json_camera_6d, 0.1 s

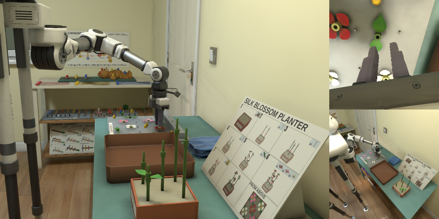R -27 61 1452, -2 97 23, 46 21 -86, 20. Base. Camera 466, 2 -97 -23
{"arm": {"position": [-0.027, 0.061, 1.452], "rotation": [0.889, -0.083, 0.451, 0.458, 0.213, -0.863], "gripper": 0.020}, "base": [0.000, 0.000, 0.000]}

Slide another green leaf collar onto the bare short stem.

{"arm": {"position": [-0.025, 0.063, 1.464], "rotation": [0.887, -0.088, 0.453, 0.461, 0.216, -0.861], "gripper": 0.020}, "base": [0.000, 0.000, 0.000]}
